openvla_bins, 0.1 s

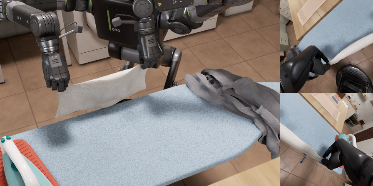R -258 -11 1286, -11 69 71, 43 68 -59, 0, tips 15 30 124, 19 43 123, 6 45 63, -10 43 56, -22 42 51. L 12 -99 1382, -15 50 85, -41 -82 41, 0, tips 15 -37 123, 17 -51 124, 6 -45 63, -10 -43 56, -22 -42 51. Camera 1893, 2 -73 -69

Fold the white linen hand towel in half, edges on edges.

128 128 128 128 128 128 0 128 128 128 128 128 128 128 128 128 128 128 128 128 128 128 128 128 128 128 128 128 1 128 128 128 128 128 128 128 128 128 128 128 128 128 128 128
